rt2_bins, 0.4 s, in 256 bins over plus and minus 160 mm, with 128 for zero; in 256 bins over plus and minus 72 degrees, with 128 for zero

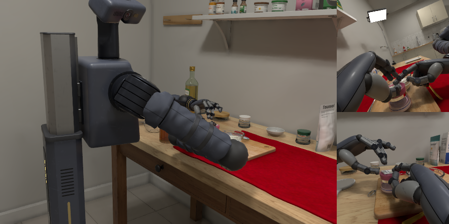R 489 90 803, 52 65 -55, 83 -25 49, 0, tips 33 78 94, 29 110 121, 5 41 64, -10 38 59, -22 37 55. L 523 123 864, -9 -80 -59, -28 59 -76, 17, tips 15 -29 123, 21 -61 125, 4 -60 126, -13 -110 121, -30 -107 101. Base. Camera -241 -1083 1230, 42 88 -23, 90 -43 2

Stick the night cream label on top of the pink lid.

0 126 129 136 111 132 134 255 128 128 128 128 128 128 128 128 128 128 128 128 128 128 128 131 155 147 128 128 128 212 128 128 128 128 128 128 128 128 128 128 128 128 128 128 128 128 128 128
